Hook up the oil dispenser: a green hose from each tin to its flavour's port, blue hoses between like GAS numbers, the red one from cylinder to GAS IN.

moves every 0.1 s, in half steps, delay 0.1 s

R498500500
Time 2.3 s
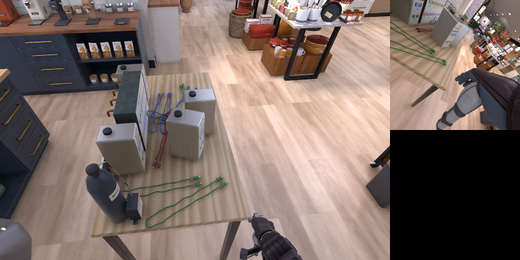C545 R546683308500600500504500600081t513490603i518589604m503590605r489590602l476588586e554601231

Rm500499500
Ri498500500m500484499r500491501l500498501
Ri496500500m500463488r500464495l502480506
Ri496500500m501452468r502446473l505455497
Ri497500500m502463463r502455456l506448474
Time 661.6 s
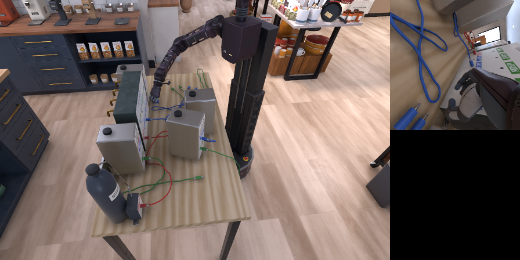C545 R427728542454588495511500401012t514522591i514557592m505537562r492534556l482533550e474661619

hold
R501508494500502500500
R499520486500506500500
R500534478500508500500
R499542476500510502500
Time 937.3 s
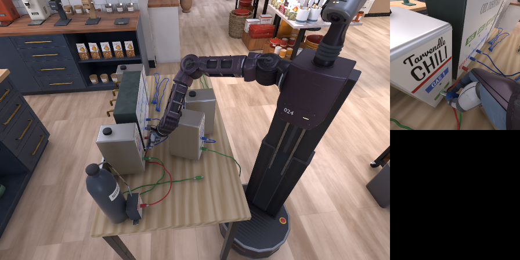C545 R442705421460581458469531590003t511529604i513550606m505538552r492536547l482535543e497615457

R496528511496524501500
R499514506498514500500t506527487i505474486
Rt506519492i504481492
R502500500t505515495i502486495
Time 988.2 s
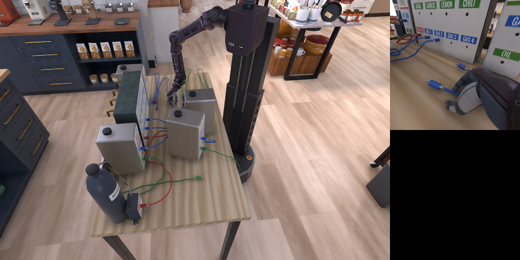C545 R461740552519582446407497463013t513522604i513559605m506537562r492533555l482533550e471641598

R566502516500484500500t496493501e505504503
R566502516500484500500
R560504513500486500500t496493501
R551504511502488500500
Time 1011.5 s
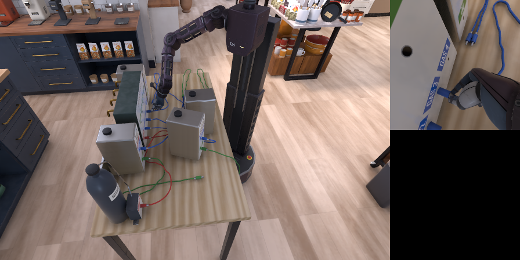C545 R429724514451553431493576564000t510533604i513548606m505537553r491536547l482535543e464637573

hold
R493496495
R502498498
R508500498
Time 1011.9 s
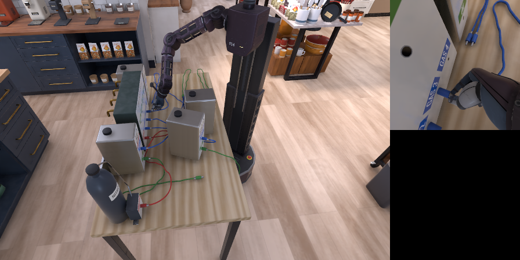C545 R429724515451553431493576564000t510533604i513548606m505537553r491536547l482535543e464637573

R515500501
R510500500
R504498499
R500498498
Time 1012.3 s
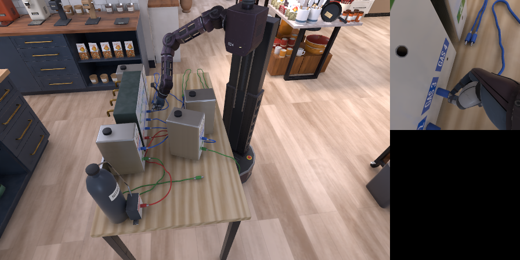C545 R429725515450553431493576564000t511533604i514547606m505537553r491536547l482535543e464638574

R498498498
Rt504520490i504478489m500500502r500500501l500500501
Rt502502498i501496497m500499506r500499503l501498503
R502498500t501489500i499509499r500499505l501498506
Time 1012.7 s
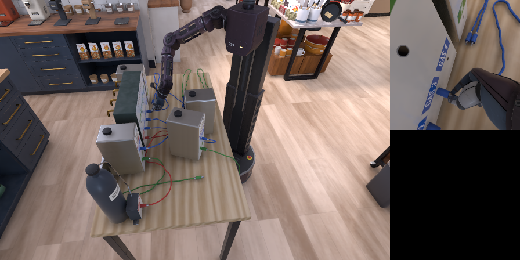C545 R429725515450553431493576564000t511533604i514548606m506537554r491536548l482535543e464638574

R504498499t502487500i499511499m500499507
R506498501t502486501i499512500l500500504
R509498502t500493500i499507500m500500504r500500502l500500502
R509496504t500498500i500502500l500500502
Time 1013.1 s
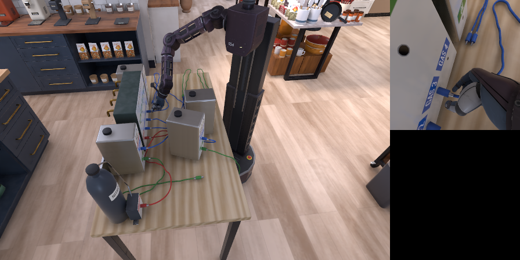C545 R429724515450553431492576564015t513520604i513559605m506536561r491535552l482533549e464638574

R510494508i500499500r500500502l500500502
R511488514
R514480520l501500500
R519470523r500499501
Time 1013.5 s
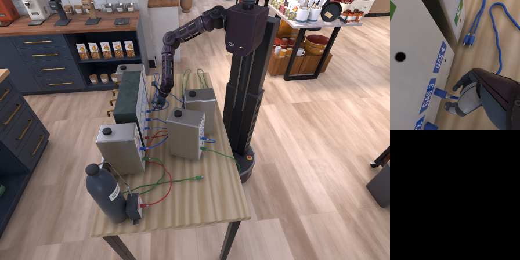C545 R431723517450553431492576564016t513519604i513559605m506536563r491535554l482533551e464637576

R521464524l500500499
R521458526
R521458526
R521460524
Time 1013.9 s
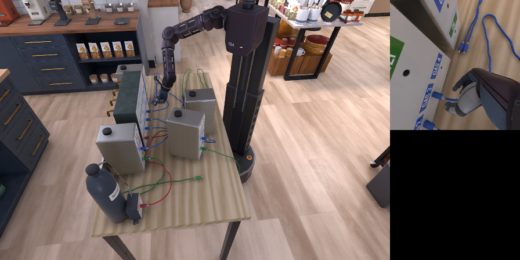C545 R435715522450553431492576564016t513519604i513559605m506536563r491534555l482533550e462632584

R516466519
R510472512
R507478507
R507486503
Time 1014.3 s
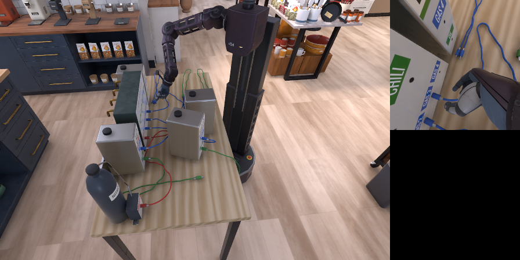C545 R437709526450553431492576564016t513519604i513559605m506536563r491534555l482533550e462627590

hold
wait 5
R502500498
hold
hold
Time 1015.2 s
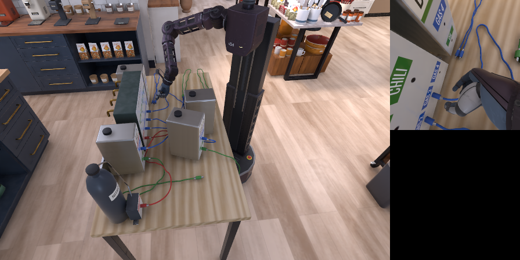C545 R438708526450553431492576564016t513519604i513559605m506536563r491534555l482533550e462626591

hold
B499504495
B494515482
R506498499 B489530465
B486542451
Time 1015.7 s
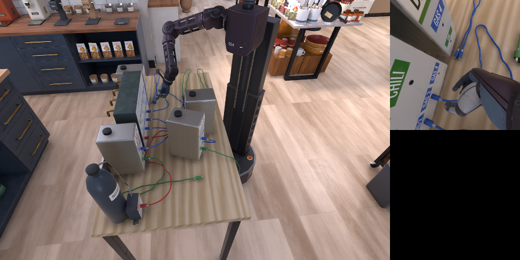C545 R438709528449553432494576564016t513519604i513559605m506536563r491534555l482533550e465627592

B485547446
B486544450
B489533462
B494517480
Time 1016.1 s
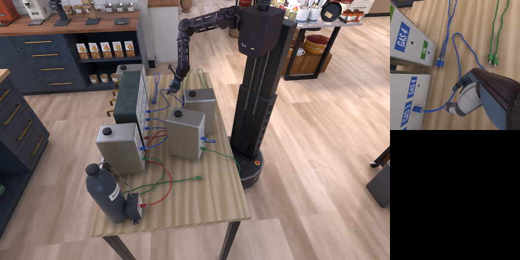C545 R456707541439552440503576564016t513519604i513559605m506536563r491534555l482533550e488627601

hold
hold
hold
hold
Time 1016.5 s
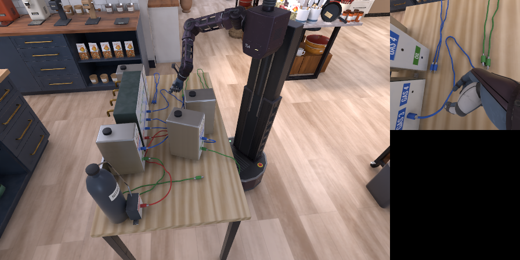C545 R457708544437553443506576564016t513519604i513559605m506536563r491534555l482533550e494627603

hold
hold
hold
hold
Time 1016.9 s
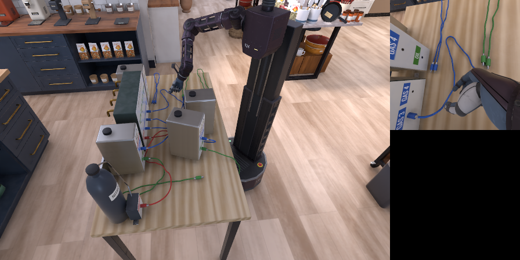C545 R458708544437553443506576564016t513519604i513559605m506536563r491534555l482533550e494627603

hold
R501498496500498502500
R498498492497496505500
R493498487496494509500
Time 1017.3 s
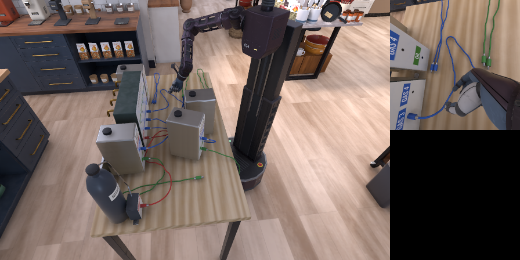C545 R457708544437553442505576564016t513519604i513559605m506536563r491534555l482533550e494627603

R489496486494490513500e507514503
R486494482494486520500e512520508
R486492478490484524500e516526511
R487490476489480527500e516526511
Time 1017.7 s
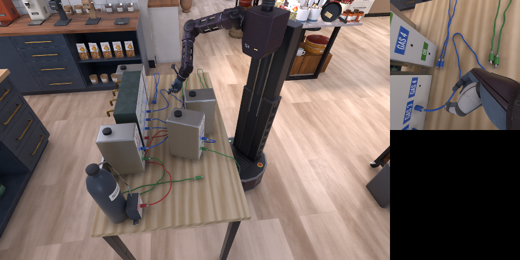C545 R455707541437545436494579561016t513519604i513559605m506536563r491534555l482533550e495629603

R487488476490476531500e519528513
R490488478492474534500e523530514
R494486481493472536500e528532517
R499486486495470538500e530532521
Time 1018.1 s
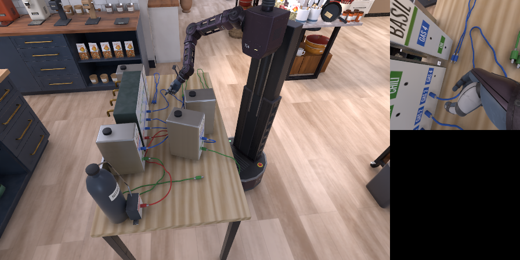C545 R452705536441528424469579553016t513519604i513559605m506536563r491534555l482533550e499635605

R507488493497468539500e533532524
R514492499502466540500e538530527
R520496508508464541500e543528531
R528502517514464540500e543524533
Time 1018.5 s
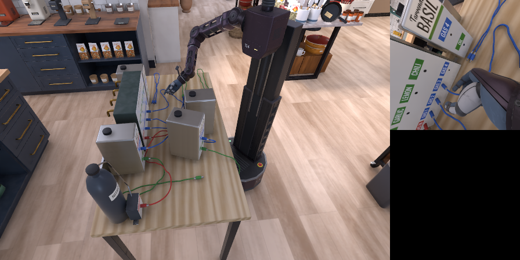C545 R453702533454512412438567541016t513519604i513559605m506536563r491534555l482533550e506641610

R534510526520464539500e545522534
R539518535526464538500e548518536
R543526545529464535500e548512536
R545534554535464532500e548508536
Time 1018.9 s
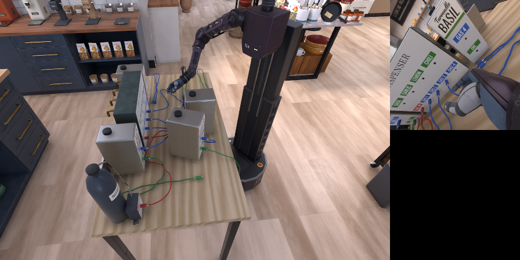C545 R460704539474515404414542529016t513519604i513559605m506536563r491534555l482533550e515645616

R545540563540466529500e548504536
R544544571544470526500e545500534
R545548577545470524500e543496534
R542546580545472520500e539492531
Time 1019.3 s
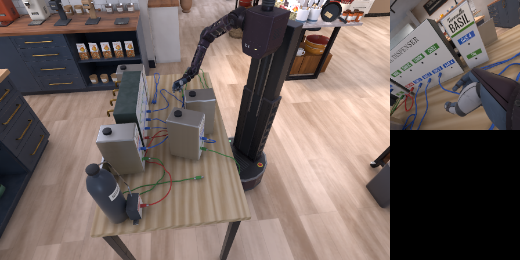C545 R469713552492537408403517515016t513519604i513559605m506536563r491534555l482533550e524646624

R536544583544476516500e534488528
R532538581543478514500e531486525
R529534578541480512500e527486523
R526528572536484509500e522486520
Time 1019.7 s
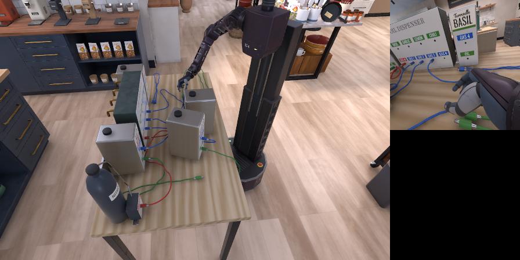C545 R477723569501564423400502500016t513519604i513559605m506536563r491534555l482533550e532644630

R520522561530488507500e517488515
R513516548523490506500e512490512
R511510535517492503500e508494509
R505504517511496502500e505496505
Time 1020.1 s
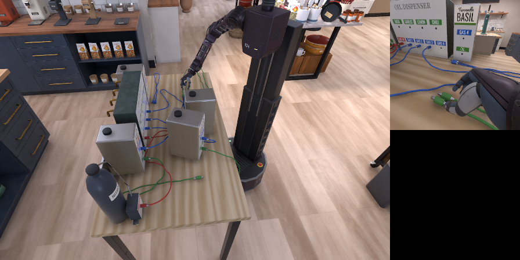C545 R481728584504579439400498491016t513519604i513559605m506536563r491534555l482533550e536642633

R503502506
hold
hold
hold
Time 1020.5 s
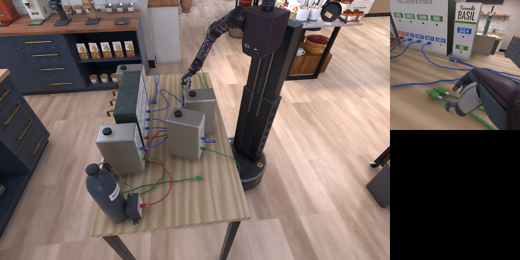C545 R482729586504582443401497489016t513519604i513559605m506536563r491534555l482533550e537641634

hold
hold
R499498496
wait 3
R502508498
R502520498
R502532498
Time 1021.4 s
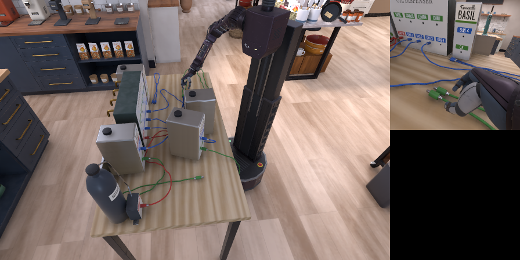C545 R482730586504582443401497489016t513519604i513559605m506536563r491534555l482533550e537642634

R504540497
R504538497
R502530500
R502520500
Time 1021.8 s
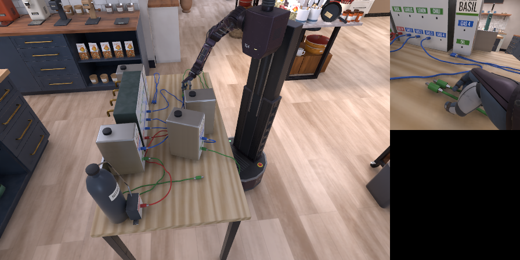C545 R482738586504582443401497489016t513519604i513559605m506536563r491534555l482533550e536647630

R502514500e488506490
R508506498
R518502501
R531502500500498500500t498500501
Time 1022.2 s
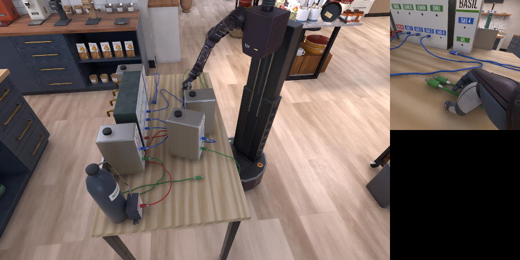C545 R483740587504582443401497489014t514521604i513559605m506536563r491534555l482533550e534649628

R539500503t498499501
R537500503502498500500
R529500501t497496501
R514496499500498500500
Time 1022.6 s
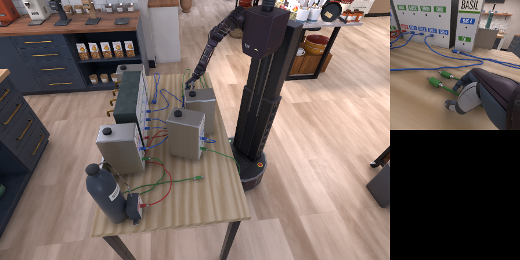C545 R490740587505582443401497488013t514523604i513559605m506536563r491534555l482533550e539648630

R504490497t497496500
R491480496498500498500t497496500
R480474494496502499500t500499500
R468472490494504499500t501501500
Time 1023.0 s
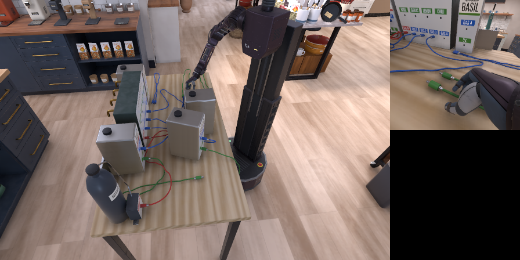C545 R490737587506581442401498487017t511518605i513559605m506536563r491534555l482533550e539646632

R459476488492506500500
R455482486490508500500
R457488486490508500500
R466492490492506500500
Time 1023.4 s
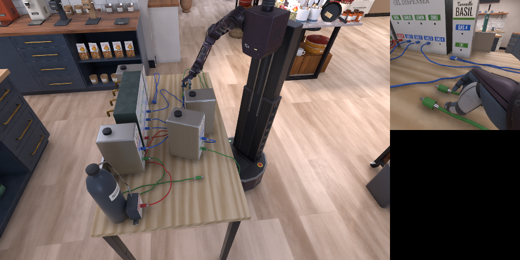C545 R481733585503577437400497492016t512519605i513559605m506536563r491534555l482533550e535644631

R478494492
R489496496
R497498496500500500500
hold
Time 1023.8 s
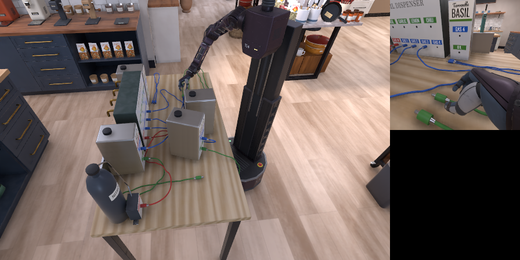C545 R477732584502576435400497494016t512520605i513559605m506536563r491534555l482533550e531645629

R502500498
hold
R500502492
R498508480
R496516470500498500500
R495522462
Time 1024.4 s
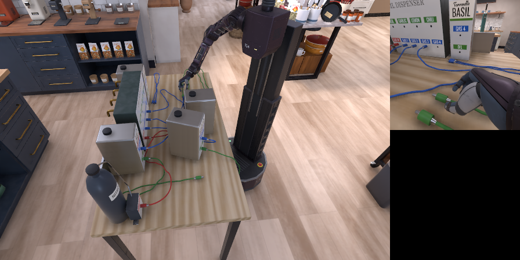C545 R477733582502576435400498494016t512520605i513559605m506536563r491534555l482533550e531646628

R496526466500498500500
R498528480500498500500
R501524494
R502518498
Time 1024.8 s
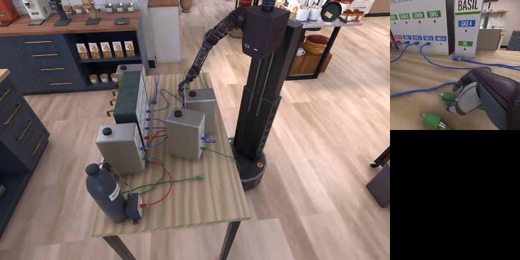C545 R476738577503575434400498492016t512520605i513559605m506536563r491534555l482533550e530651623

R502510500
hold
R501506496
Rt497501500i500499500
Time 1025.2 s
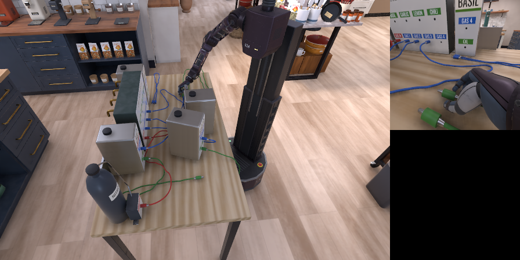C545 R476740577503575434400497492015t515520605i513559605m506536563r491534555l482533550e529653621

Rt498511497i501490498m500500498r500500499l501500499
Rt500522493i503480494m500500497r500500497l501500498
Rt501531488i504472489
Ri504477489m500500497l501500498
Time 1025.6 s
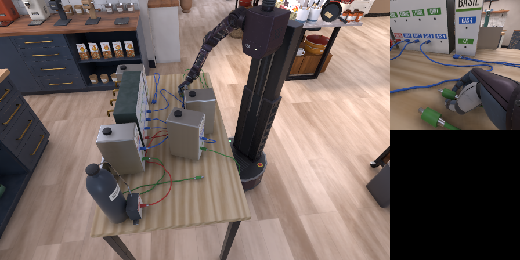C545 R476740577504575434400498492005t515527603i514553604m506536561r491534554l482533549e529653621

R502498498m500500497r500500498l501500498
R502492498t500525489i503476489r500500498
R500478498m500500497r500500498l500500498
R500458498t500519493i503482494r500500498l500500498
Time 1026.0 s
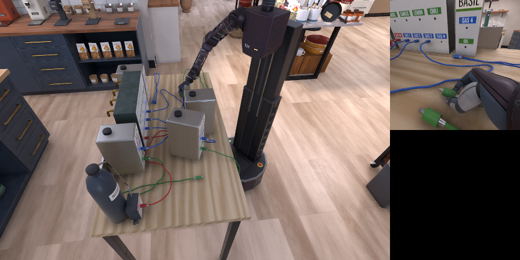C545 R476740577504575434400498492003t515528603i513552604m506536558r491534552l483533547e529653622

R502446500t499511497i501490497m500500497r500500498
R504448497t500514495i502487495r500501498l500500498
R502460498t501517494i503483494m500500498r500501498l500501498
Rt502520492i504480492m500501498
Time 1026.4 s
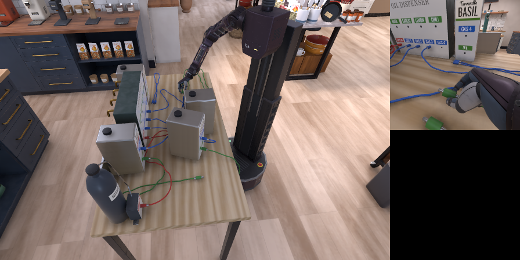C545 R476731577503576435400498492004t514528604i513553604m506536555r492534549l482533545e531646628

R501494496t501518493i503482493
Rt501511496i500489496r500501499l500501499
hold
Rm500501500
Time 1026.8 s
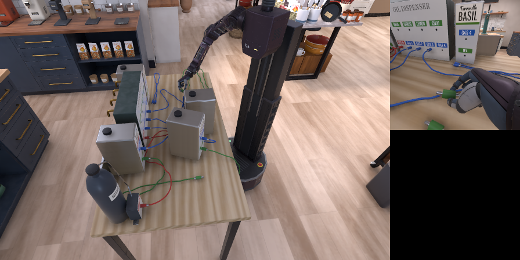C545 R476729577503575434400498492004t512528603i515552605m506537553r492535548l482534543e531645629

Rt501512496r500501499l500501500
hold
hold
hold
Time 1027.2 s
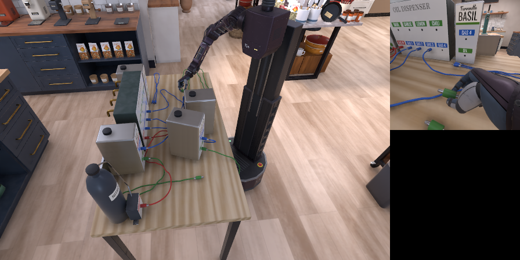C545 R476729577503575434400498492005t513528603i513553605m506538553r492536547l481535543e531645629

hold
hold
R500498492
R499496484499502496500
R497494472499502494500
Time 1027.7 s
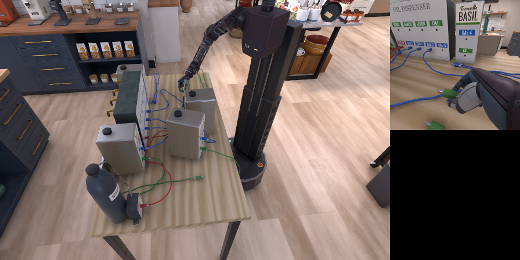C545 R476728576504575434400498492005t512528603i513553605m506538553r492536547l481535543e531645629

R497492462498502490500
R496492450498504488500
R495490440495506485500
R492486428494508481500
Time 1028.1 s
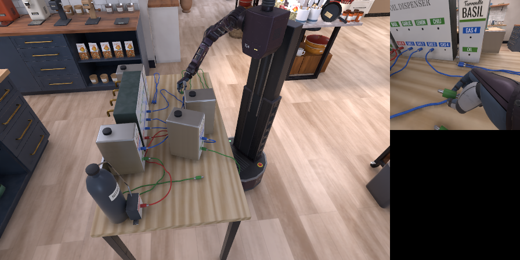C545 R475727568507574433400505495005t512528603i513553605m506538553r492536547l481535543e531646628

R489482421495510476500
R484478418495514473500t502512497
R481476420494518469500t503513496i502487496e492534461
R475472423495524464500t503516494i502484494e485532454
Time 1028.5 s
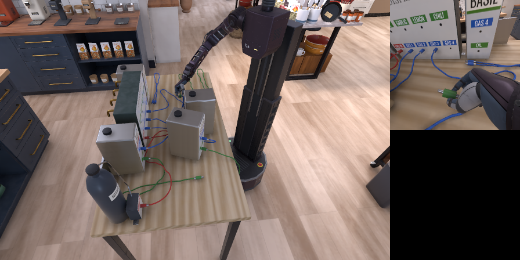C545 R472723552514569429403522502005t512528604i513553605m506538553r492536547l481535543e531652623

R470470428494528460500t503519493i503482493e480530449
R467468433492534457500t503522491i503479491e475528446
R463466436489538453500t503524489i504476489
R460466440487542452500t504527487i502474486
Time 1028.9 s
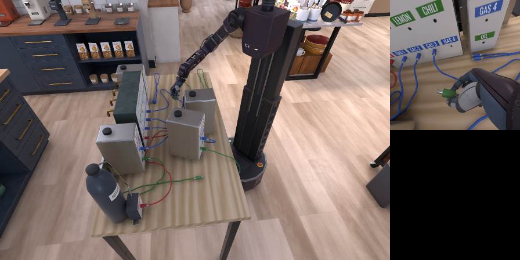C545 R466717538517560422415550520004t512529604i518552605m506538553r492536547l481535543e528659613

R459466445484544450500t505526488i499474487
R459464447479546453500t506526488
R459466447477546455500t507527487i504473486
R459468447476548462500
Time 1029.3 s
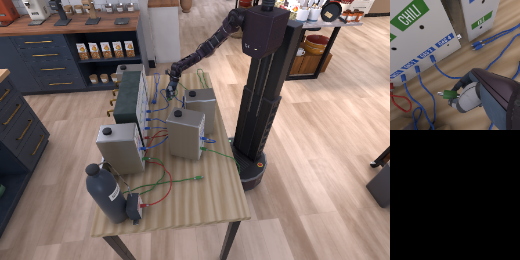C545 R457710526508544411446577533004t509529603i514552605m506538553r492536547l481535543e521662600

R457468447479552465500
R455470447482552469500
R456472449485552472500e487508431
R456476453488548478500
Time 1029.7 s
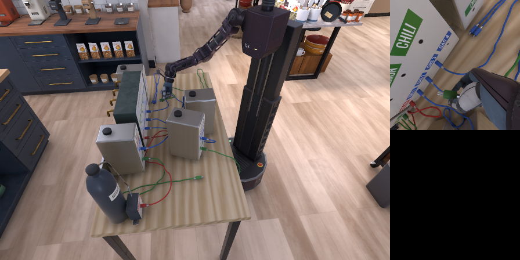C545 R447703516485531406480592534004t510529603i513552605m506538553r492536547l481535543e516664588

R458480459491544483500
R459484467496536489500t505521492i503479492
R465488474498530492500t506523491i504477491
R472490481501522494500t506525489i503475488
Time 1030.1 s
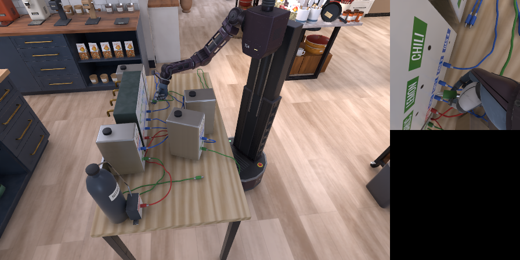C545 R437700508462529412500595532003t509529603i519551605m506538553r492536547l481535543e513664575

R481494487501514496500t508527487i499473486
R489496494t508522492i502477490
R493498497t507514496i502486495
R496498499
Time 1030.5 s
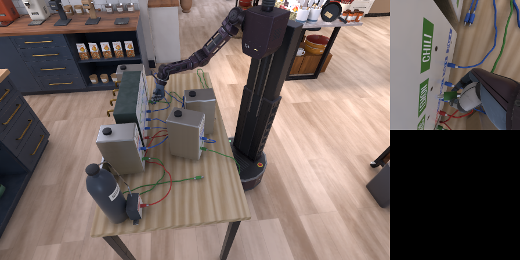C545 R433699506456530416505595532003t506529603i513552605m506538553r492536547l481535543e510661569

R500498500
Ri502485495
hold
hold
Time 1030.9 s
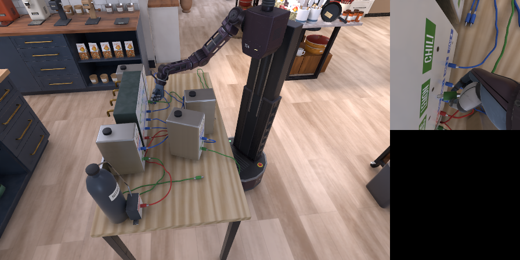C545 R432699506456530416505595532004t507529604i514552606m506538553r492536547l481535543e510661569

hold
hold
R504498501
hold
hold
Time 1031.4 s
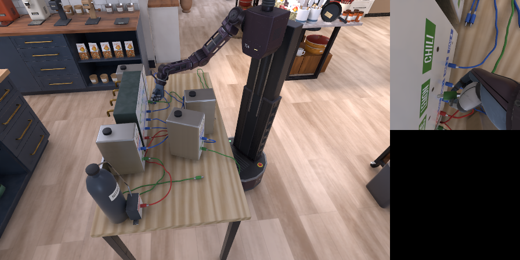C545 R433699506456530416505595532004t507529604i514553606m506538553r492536547l481535543e510661569

hold
hold
hold
hold
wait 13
